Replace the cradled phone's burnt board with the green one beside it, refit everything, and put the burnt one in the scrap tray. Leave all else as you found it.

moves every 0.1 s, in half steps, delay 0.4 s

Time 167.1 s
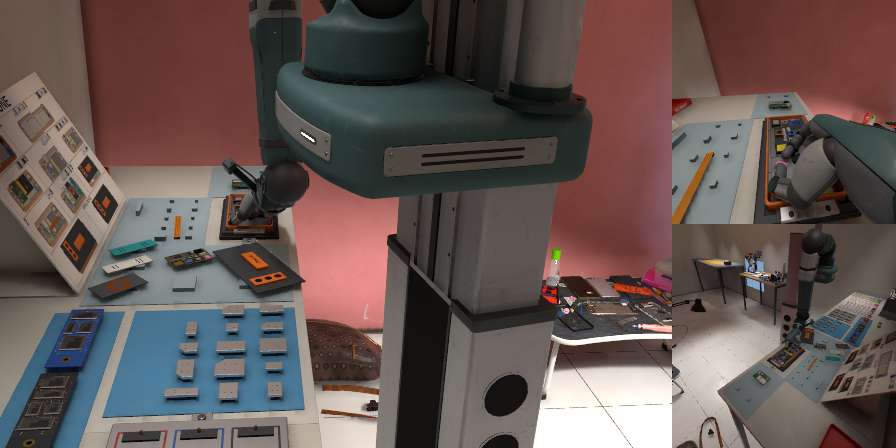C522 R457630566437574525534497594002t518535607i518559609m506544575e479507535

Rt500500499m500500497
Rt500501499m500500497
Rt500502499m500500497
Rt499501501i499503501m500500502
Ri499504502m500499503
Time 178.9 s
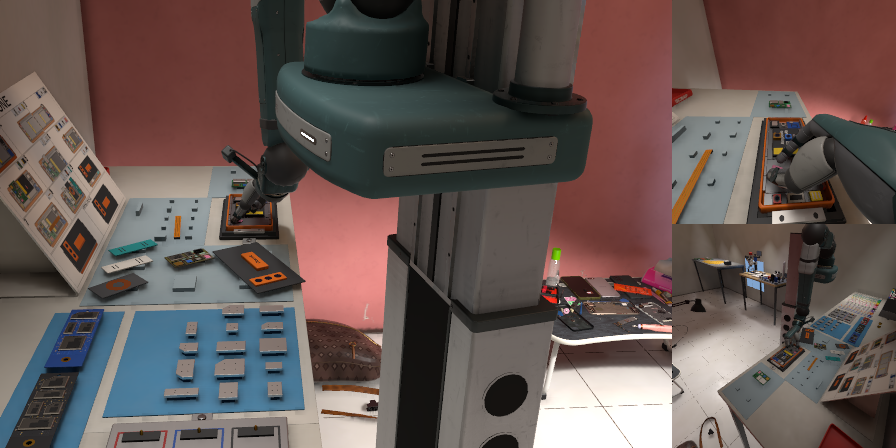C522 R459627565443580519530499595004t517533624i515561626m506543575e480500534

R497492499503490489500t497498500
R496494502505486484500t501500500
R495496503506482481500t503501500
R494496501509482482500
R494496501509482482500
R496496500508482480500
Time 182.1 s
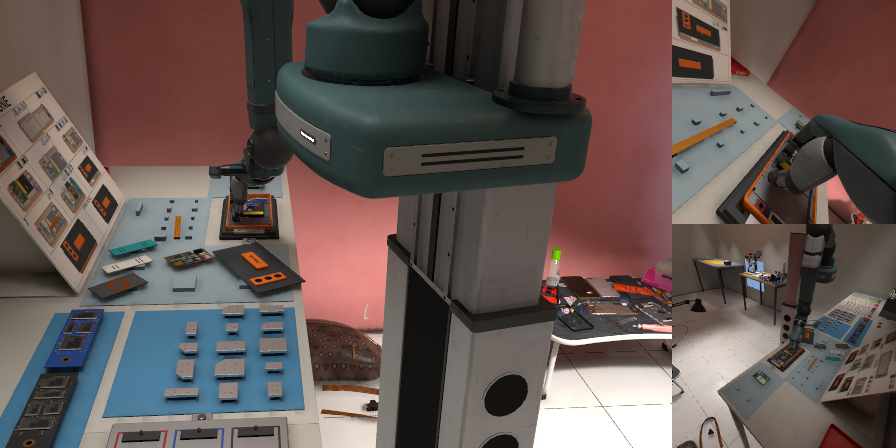C522 R456626569480596518477478595005t515532624i516561625m506543575e477494532

Rt500504500
hold
Rt499506499
hold
Rt499507498
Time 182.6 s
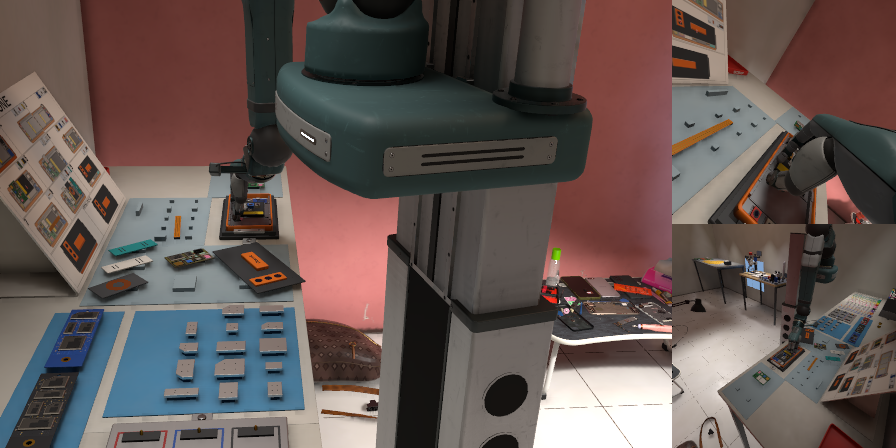C522 R456626570480596518477478595009t516529625i516561625m506543575e478494532

hold
Rt499507498
Rt499507498
Rt499507498
Rt499508498
R500500504
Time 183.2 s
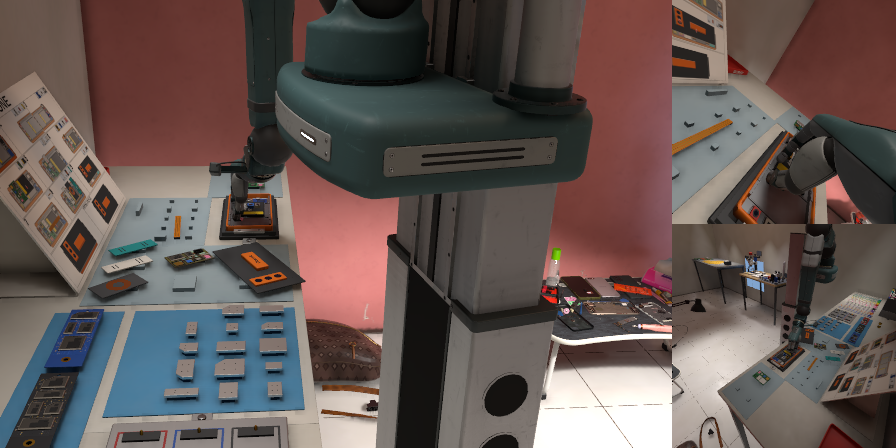C522 R456626570480596517477478595007t515530625i516561625m506543575e478494532

R502500504t500507498
R503500505
hold
Rt499507498
R499500503501500502500
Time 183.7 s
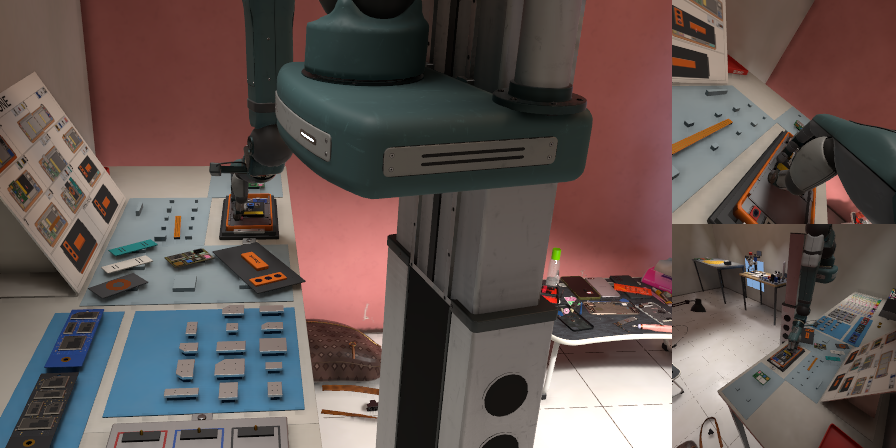C522 R456626570480596517477478595006t515532624i516561625m506543575e478494532

hold
hold
R500498504t498508498
R500496504
R498496505
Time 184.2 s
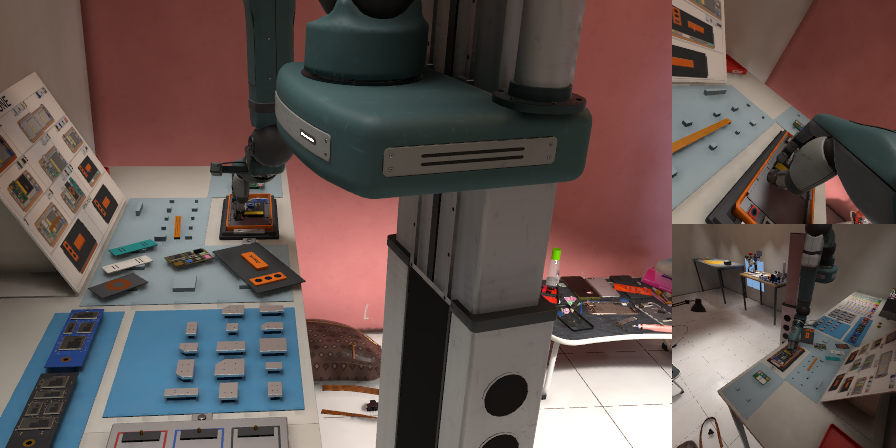C522 R457626570480596518478478595006t516532624i516561625m506543575e478494533

R498496505
R498496505
R498494505t500509498
R497496506
R497496508
Rt500509498
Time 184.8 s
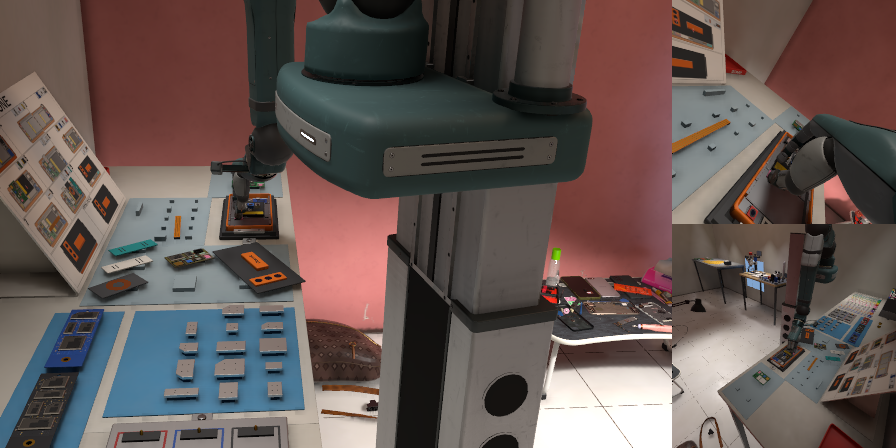C522 R457625570480596518478478595006t514531625i516561625m506543575e478493532

R498500505
hold
Rt501509498
Rt501509497
hold
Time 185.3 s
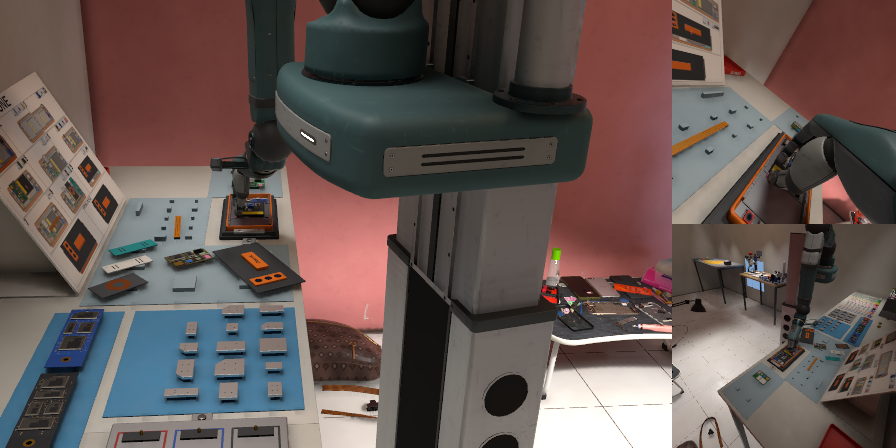C522 R457624571480596518478478595006t514532625i516561625m506543575e479492532

hold
hold
hold
Rt501501500
R499502498500500500500t500496502
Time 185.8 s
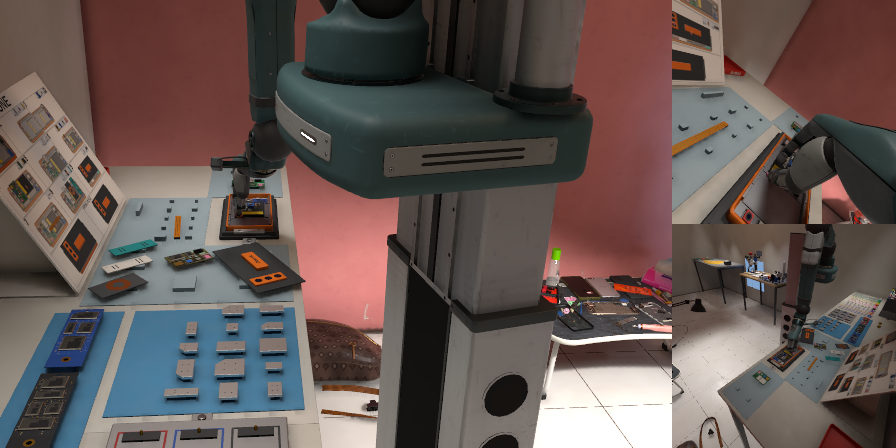C522 R457624571480596518478478595004t515534624i516561625m506543575e479492532

Rt500494503
Rt499492503
Rt499491503
Rt499489503
Rt499488503
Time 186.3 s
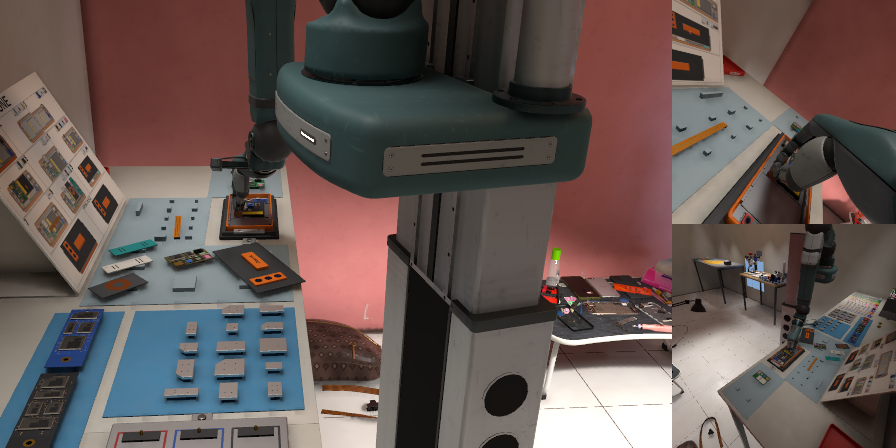C522 R457624571480596518478478595000t516542622i516561625m506543575e479492532

Rt499487503
Rt499487503
Rt499487502
Rt500499500
R500496500t501504499
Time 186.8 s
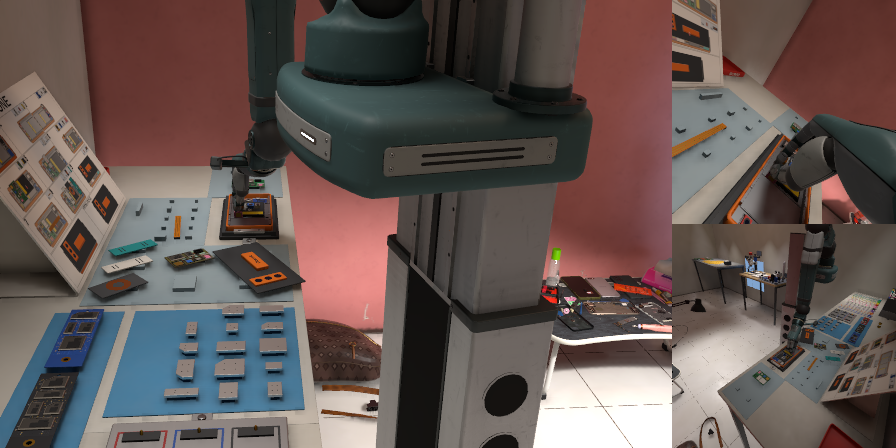C522 R457623572480596518478477595000t516538623i516561625m506543575e479491532

Rt501506499
R501496502t500504499
R501496502
R499496503
R499496503
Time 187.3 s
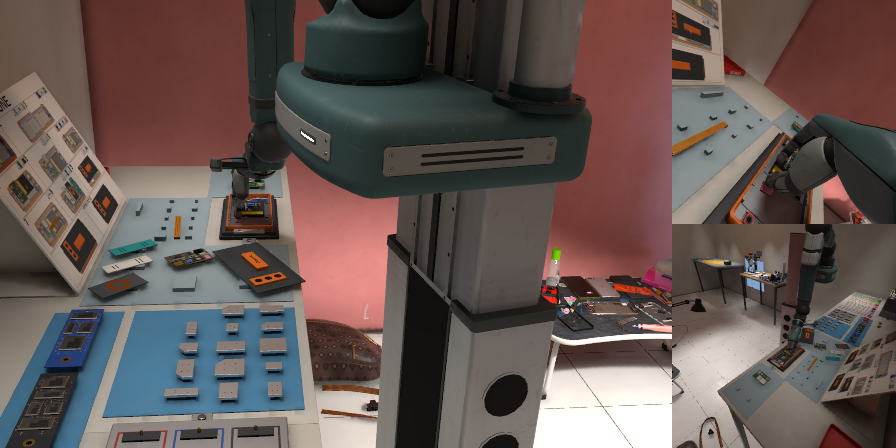C522 R457624571480596518478478595008t515529625i516561625m506543575e478492532

R500498504
R500498504
hold
hold
hold
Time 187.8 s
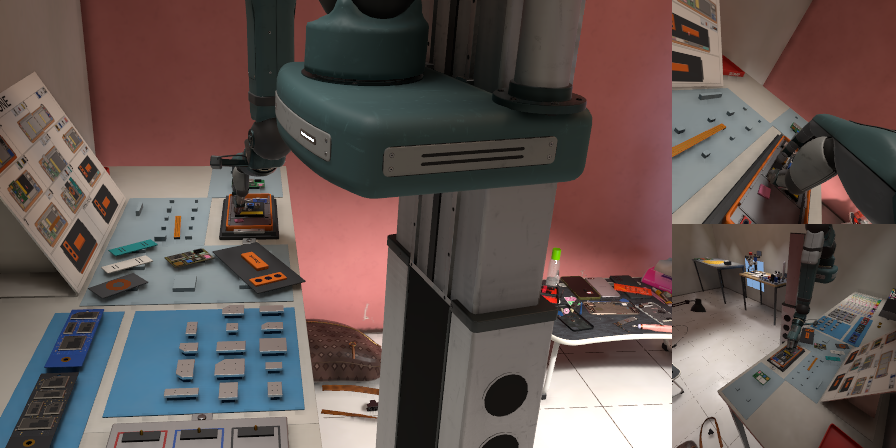C522 R457623572480596518478478595005t515532624i516561625m506543575e479491532

R501502486
R502502474500498500500
R502506470
R502508474500498500500
R501512484
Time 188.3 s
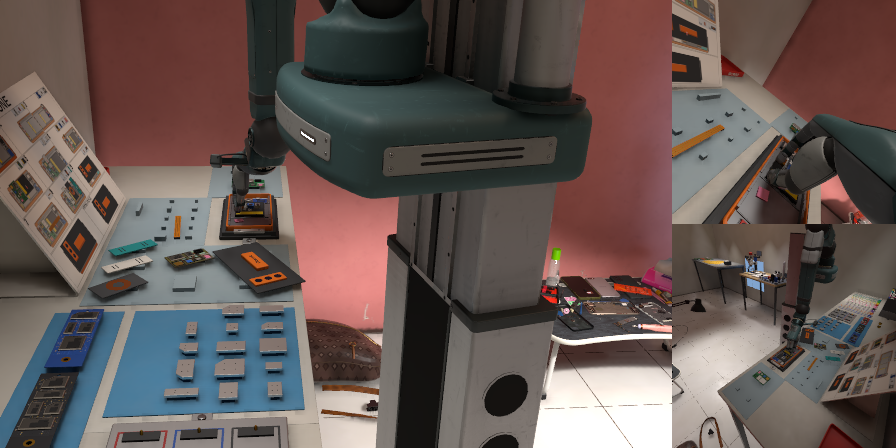C522 R457623572480596518478478595005t515532624i516561625m506543575e479491532

R499512498
R499508507
R498504510
R498500510
R499500512
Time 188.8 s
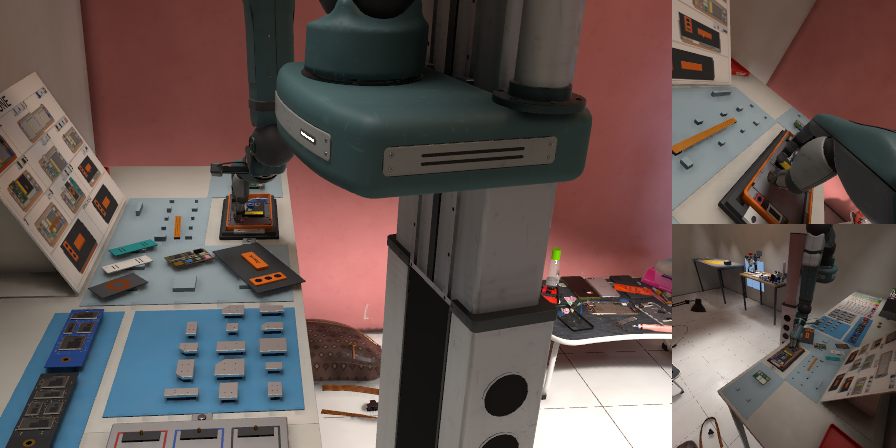C522 R457625566480596518476478595005t515532624i516561625m506543575e478492532

R499500512500502500500
R499500507
R498500505
R498500505
hold
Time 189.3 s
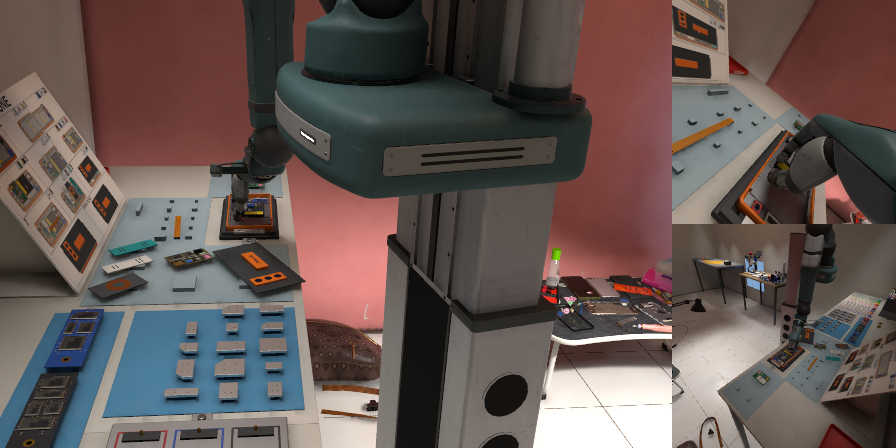C522 R457626569480596518477478595005t515532624i516561625m506543575e478494532

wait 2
R499502498t500502500
R498502496
hold
Rt500501500
R500502500
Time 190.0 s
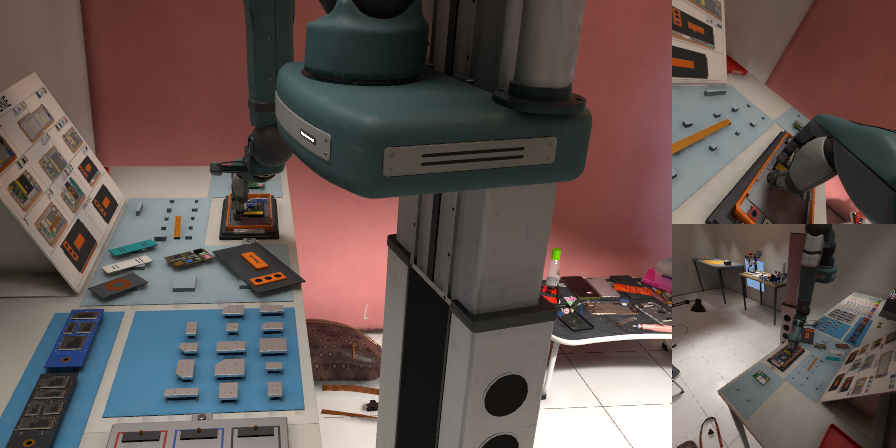C522 R456626570480596518477478595007t515531625i516561625m506543575e478494532

R499502503
R499500503
R499496503
R499494503t500501499
R499492503
R500492504
R498494505
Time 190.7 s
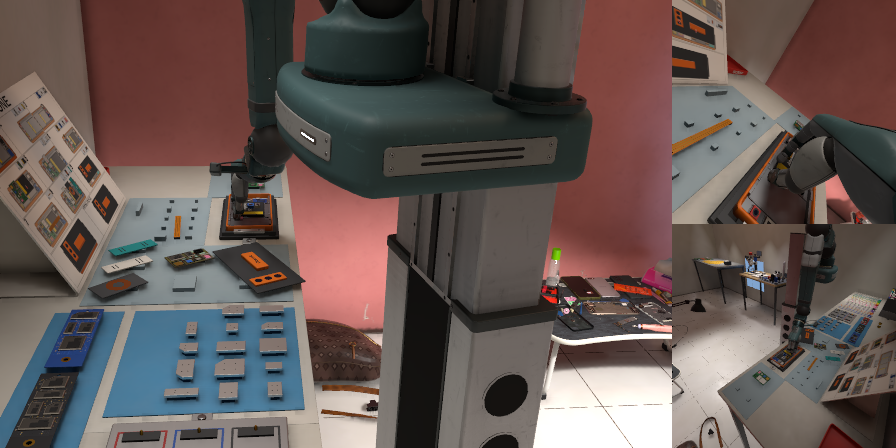C522 R456626570480596518477478595005t515532625i516561625m506543575e478493532

R498496505
R499496507t500503500
R500498509
R498500510
R498502510
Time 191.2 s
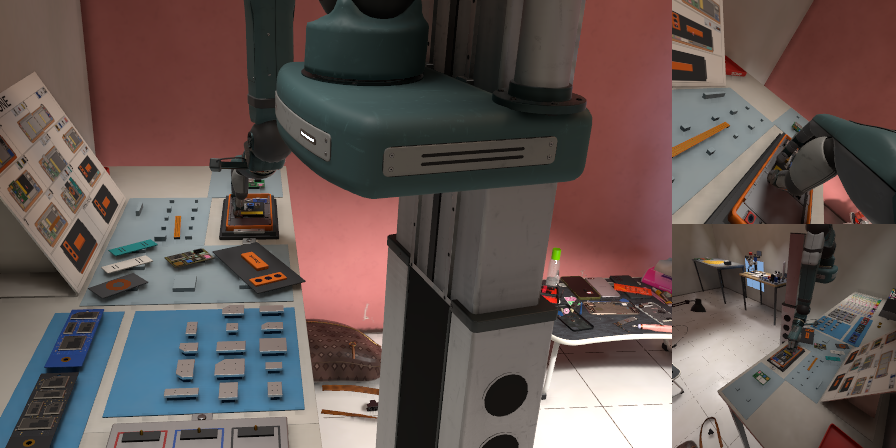C522 R456624571480596518477478595006t515531624i516561625m506543575e478492532

R497504508t500503499
R498504505
R500502504
Rt500498501
Rt500497501
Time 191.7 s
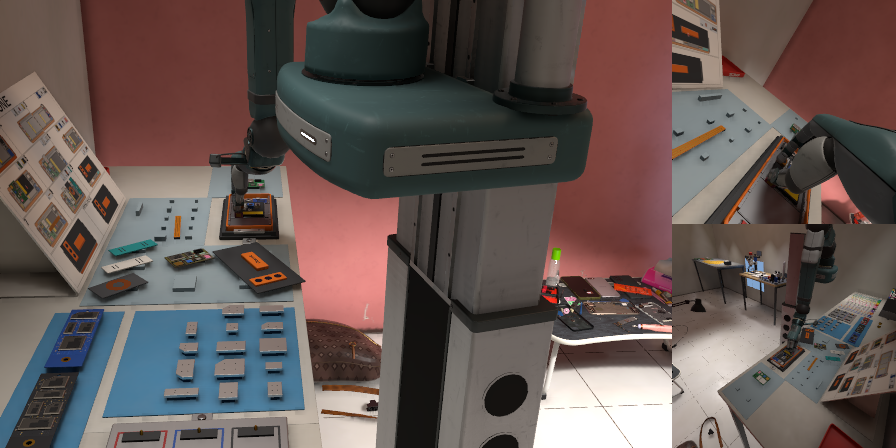C522 R456623573480596518478478595003t515535624i516561625m506543575e479491532

Rt499497501
Rt499496501
hold
Rt499496501
R500502500t499495501
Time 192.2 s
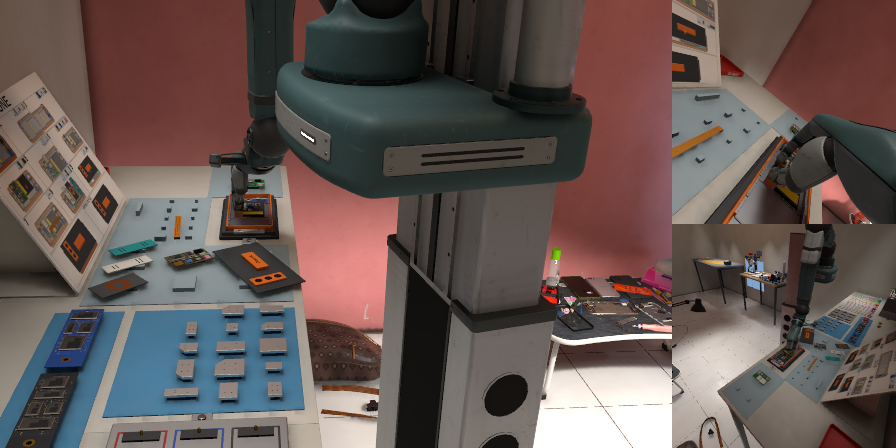C522 R456623574480596518478478595002t516535624i516561625m506543575e479491532

hold
R500502500t499495501
R501500502t499495501
R499500503t499494501
R500500504
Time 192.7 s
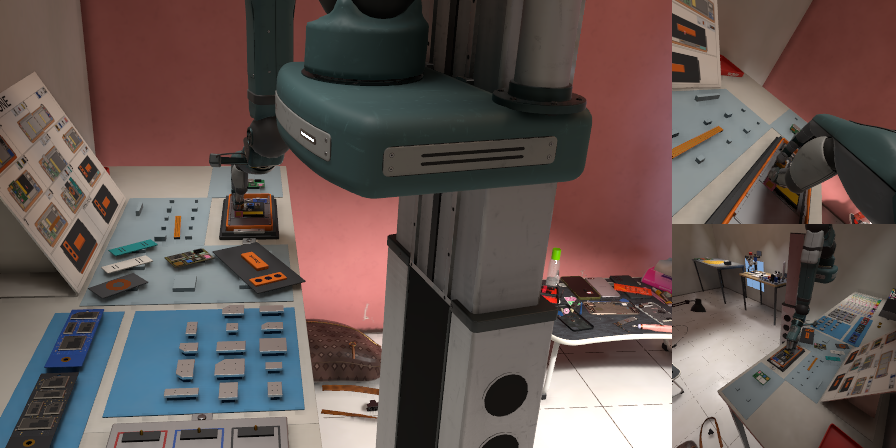C522 R456623574480596518478478595003t515534624i516561625m506543575e479491532

R500496504
R501494502
Rt499499500
Rt500503499
R499498503
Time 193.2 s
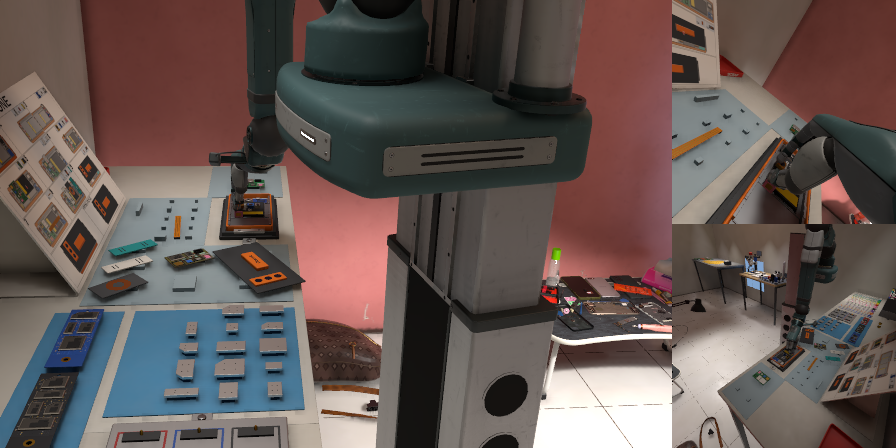C522 R456623574480596518478478595007t515531625i516561625m506543575e479491532

hold
hold
Rt500501500
hold
hold
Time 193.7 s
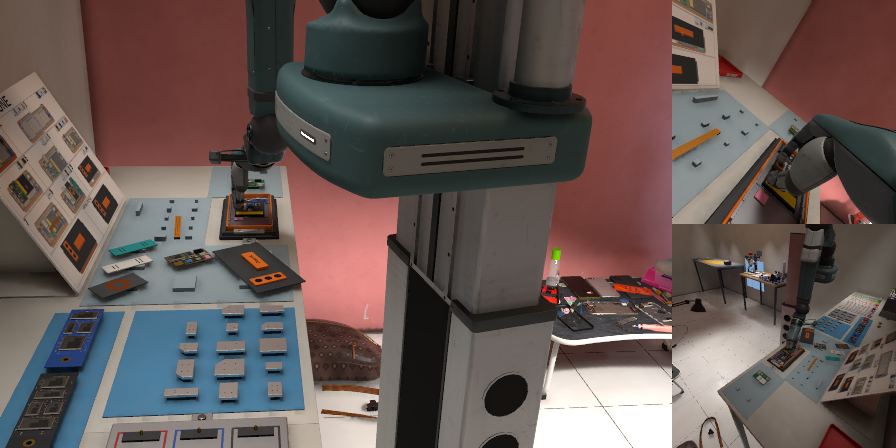C522 R456622575481596518478478595007t515531624i516561625m506543575e479490532

R501502486
R504504473
R504508469
R503512471500498500500
R501518481
R499520494
R499514503
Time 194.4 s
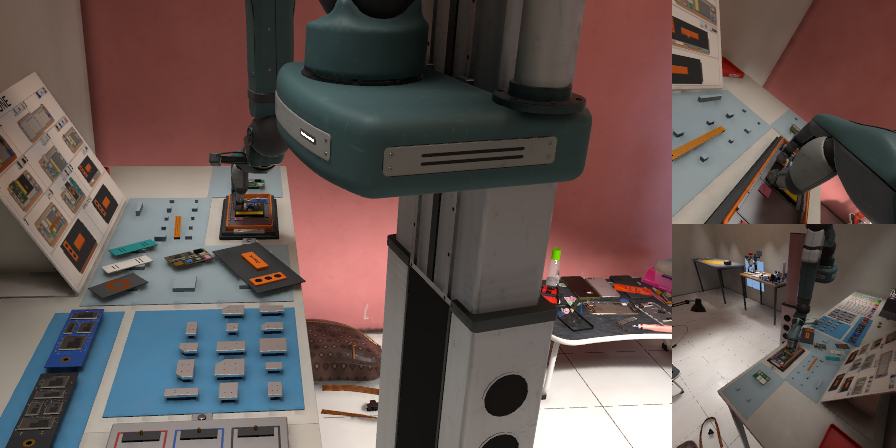C522 R456623571480596518477478595005t515532624i516561625m506543575e478491532

R499506507
R499500507
R499500507
hold
R500498504
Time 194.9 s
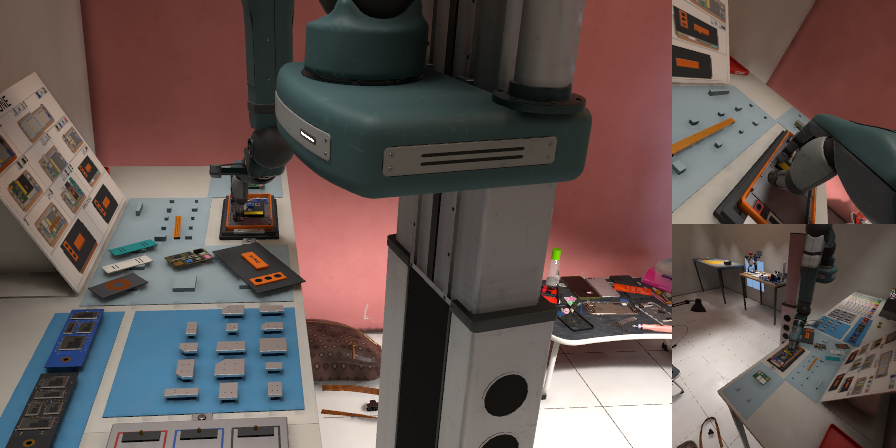C522 R456626569480596518477478595005t515532624i516561625m506543575e478494532

R499496503t500501500
R499494503
R501494502
R501492502
R500494504t501502500
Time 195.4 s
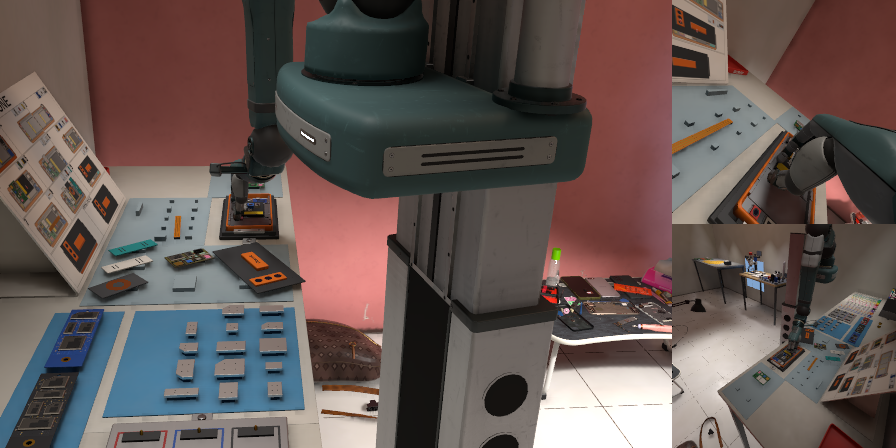C522 R456626570480596518477478595006t515531624i516561625m506543575e478493532

R498494505
R499494507t500503500
R499496507501502502500
R500498509t500504499
R498500510500500500500
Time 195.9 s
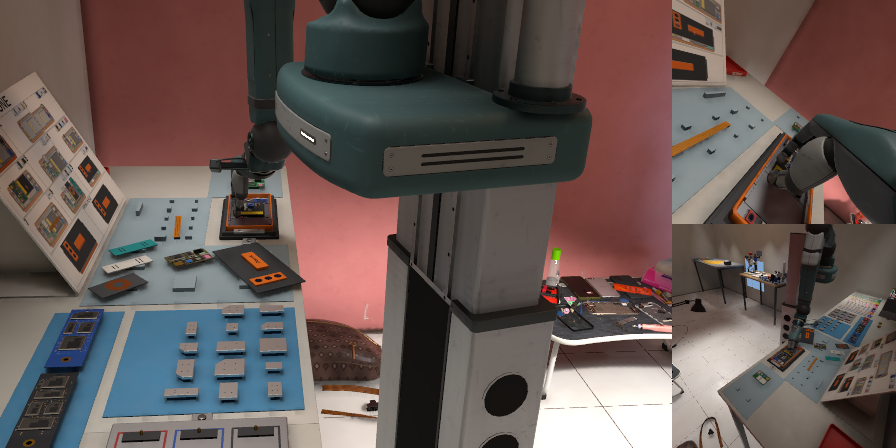C522 R456624571480596518477478595007t515530625i516561625m506543575e478492532

R498502510
R497504508500500500500t499502499
R498502505
R500502504t499499500
Rt500498501
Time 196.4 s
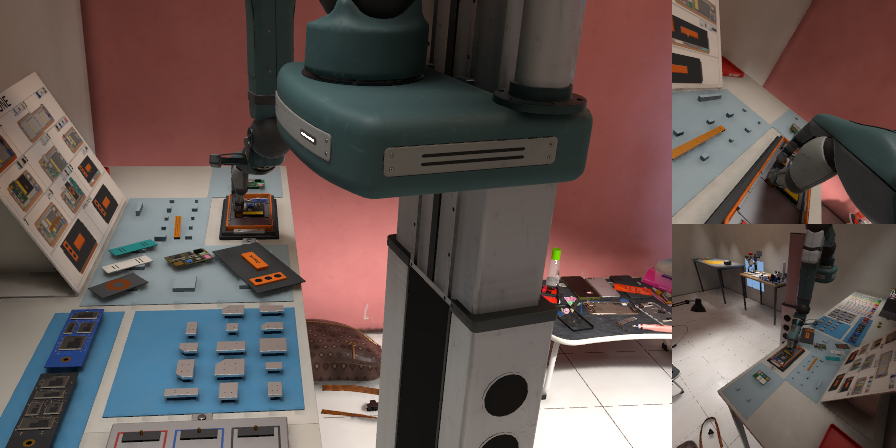C522 R456623573480596518478478595003t516535624i516561625m506543575e479491532

Rt500497501
hold
Rt499496501
hold
Rt499495501
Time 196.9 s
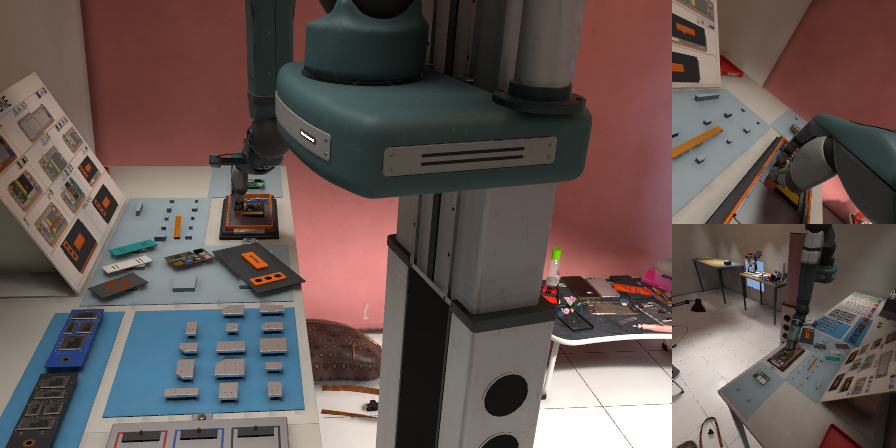C522 R456623574480596518478478595002t515535624i516561625m506543575e479491532

R500500500t499495501
Rt499494501
R501502502
R501502502t499495501
hold
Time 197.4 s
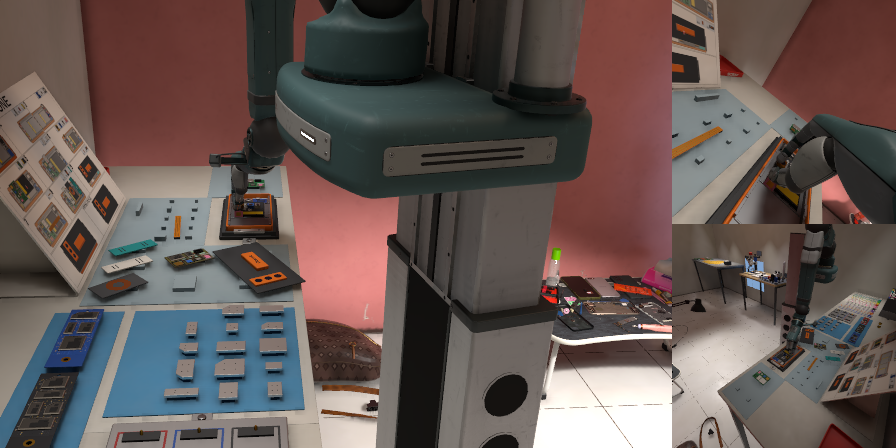C522 R456623574480596518478478595003t515534624i516561625m506543575e479491532

hold
R500502500
hold
R501502502
R501502502500500500500
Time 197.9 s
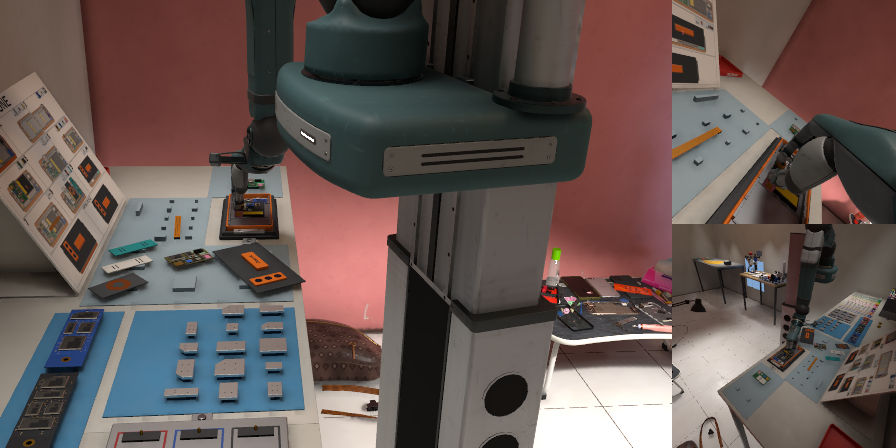C522 R456623574480596518478478595005t515532624i516561625m506543575e479491532

R501502502t499496501
R501502502
hold
hold
R500502500t498496500
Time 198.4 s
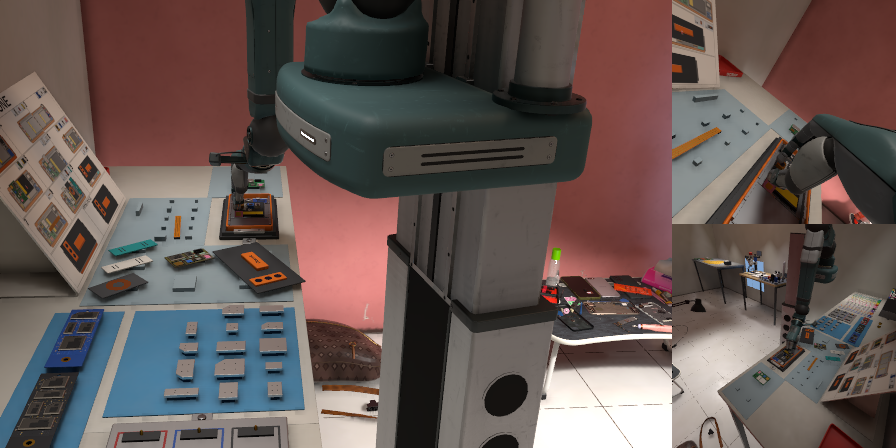C522 R456623575480596518478478595005t515532624i516561625m506543575e479491532

hold
Rt498497500
hold
R500500500
hold
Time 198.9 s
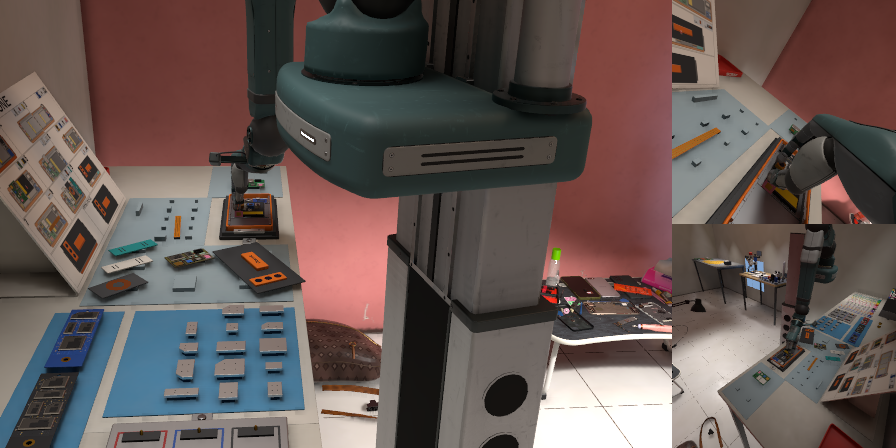C522 R456623575480596518478478595006t515531624i516561625m506543575e479491532

Rt499498501
hold
R500500500t499499501
hold
R500500500
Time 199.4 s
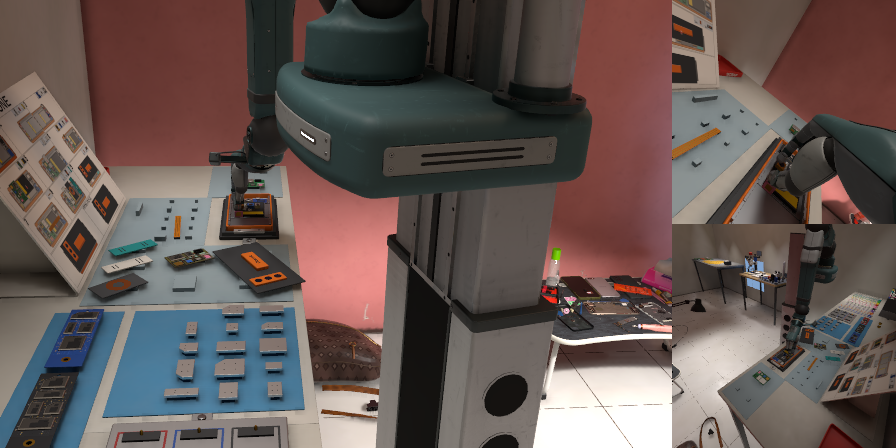C522 R456623575480596518478478595007t515531624i516561625m506543575e479491532

Rt500499500
R500498500
hold
R501496502t500501500
hold
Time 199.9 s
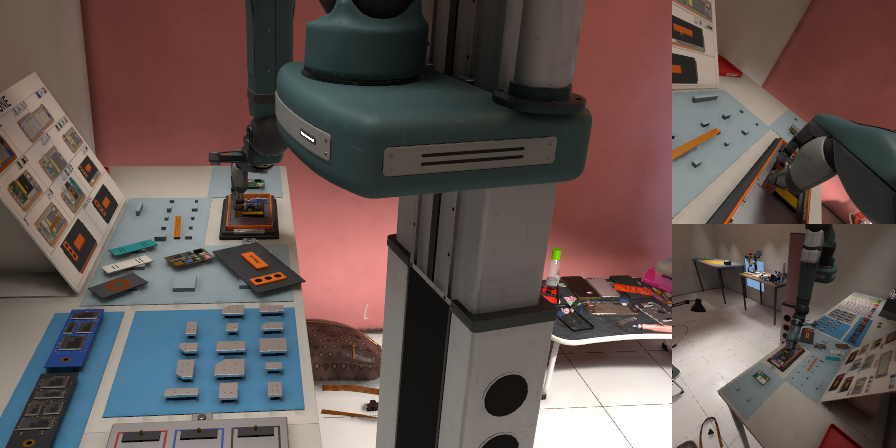C522 R456623575480596518478478595006t514531625i516561625m506543575e479491532

R500498500t501502500
hold
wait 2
R503500496504502503500
R506500490508504507500
R506502486509504509500
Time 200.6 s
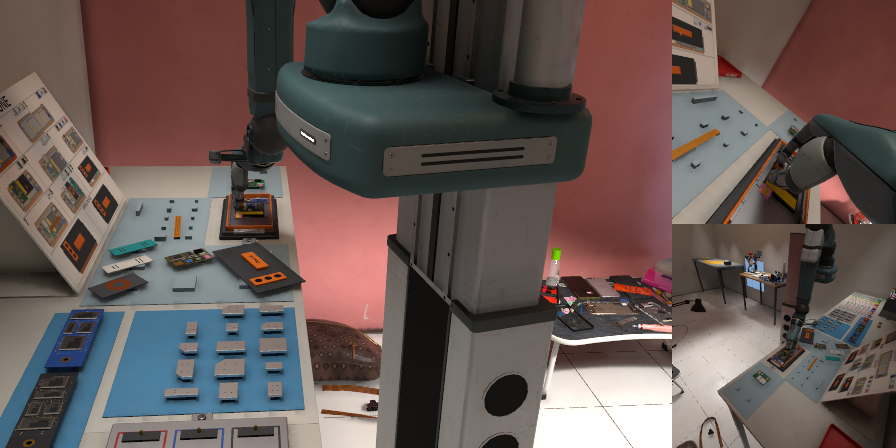C522 R456622575480596518478478595005t515533625i516561625m506543575e479490532

R506502486510504511500
R506502486510504511500
R508502485510504511500
R507504487509504509500
R506510490508502507500
R503516494
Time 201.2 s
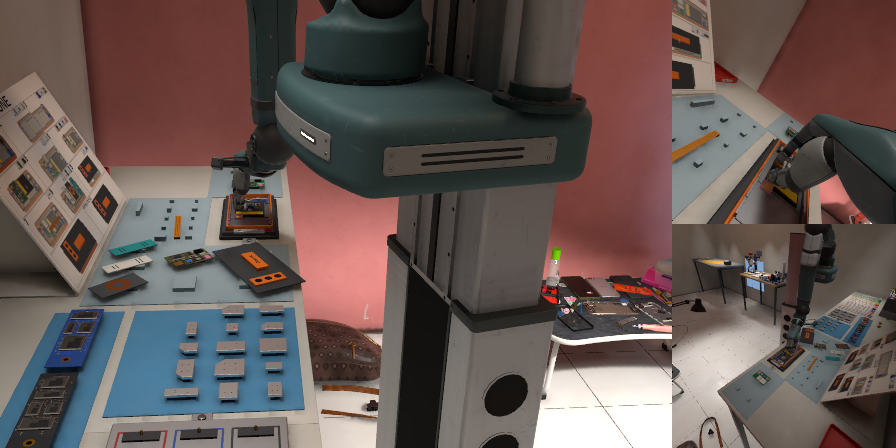C522 R457622572474593526483470594005t515533625i516561625m506543575e479495533

R502518499
R499514503
R500506504
R500502504500500500500
R501502506
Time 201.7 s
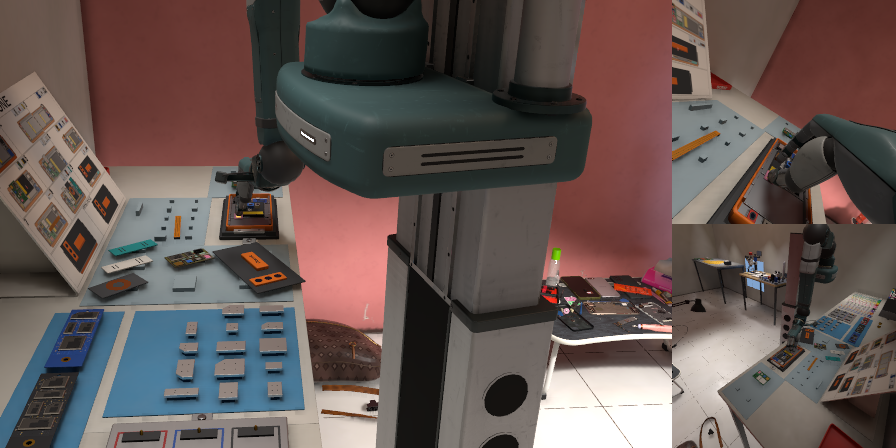C522 R458624570470590532487463592005t515533625i516561625m506543575e479501534

R498500505
R498500505
R498498505t499499499
R500498504
R500498504
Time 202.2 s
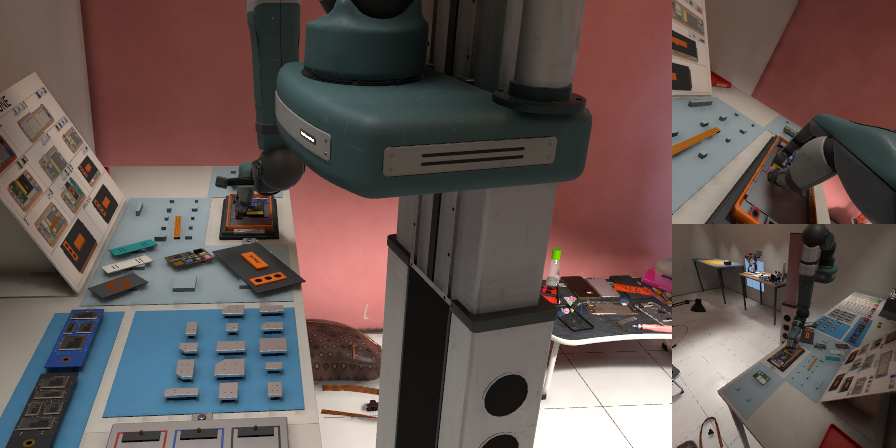C522 R458626571470590532487463592005t516533625i516561625m506543575e479502534

R500496504
Rt500502500
R501496502t500502500
R500496504
R500496504501500502500
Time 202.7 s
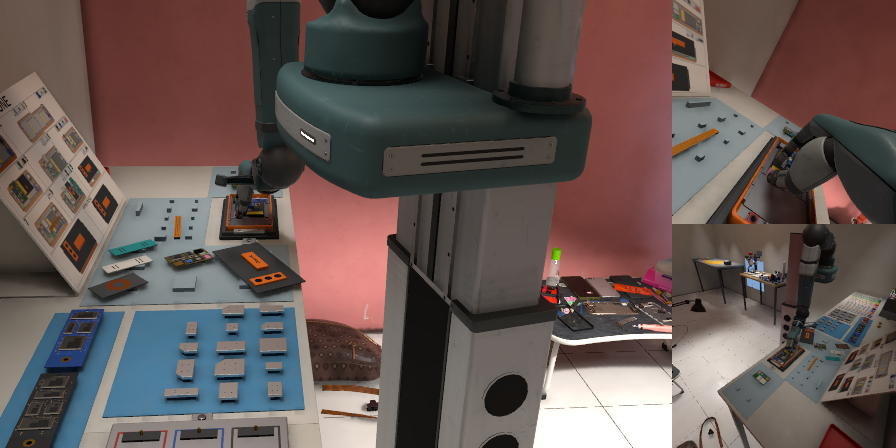C522 R458625572470590532487463592007t515531624i516561625m506543575e479501534

R500498504
R501500506500500500500
R501500506
R501502506
hold
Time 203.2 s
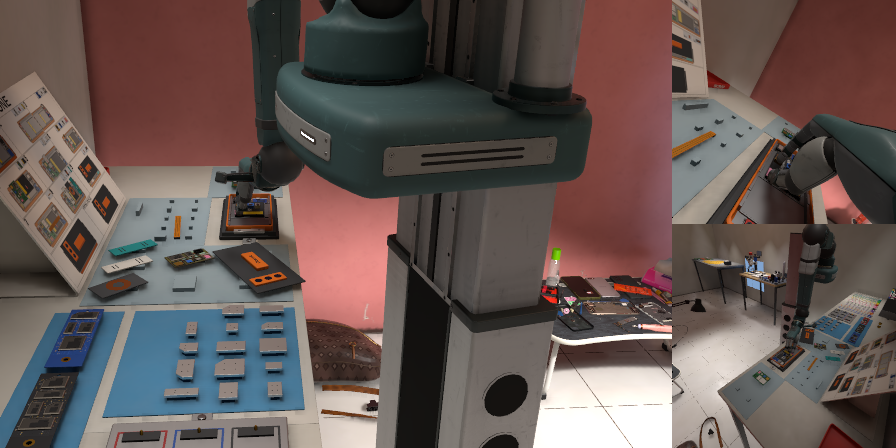C522 R458624573470590533488462592005t515533624i516561625m506543575e479500534

Rt500499500
hold
hold
R500490500498500501500
R500484500496500500500
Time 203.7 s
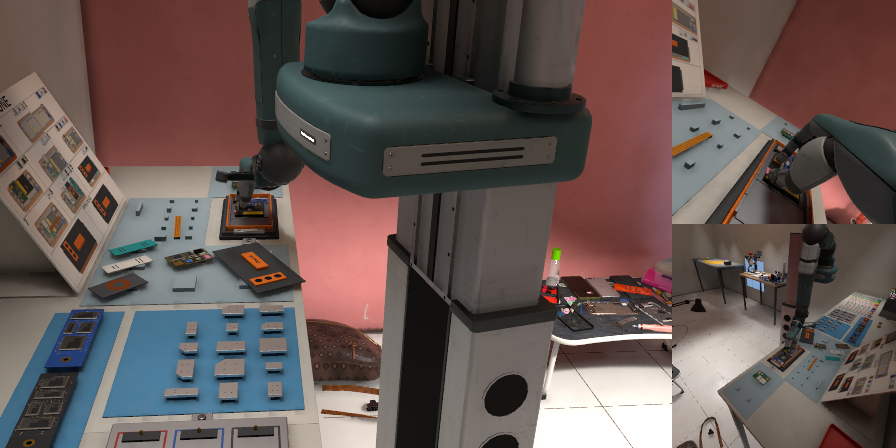C522 R458624574470590533488462592005t515533624i516561625m506543575e480500534

R501484506489502497500
R501490511482502496500
R499492514479502495500
R499494514478502493500
R501494515478502493500
R501492515478502493500
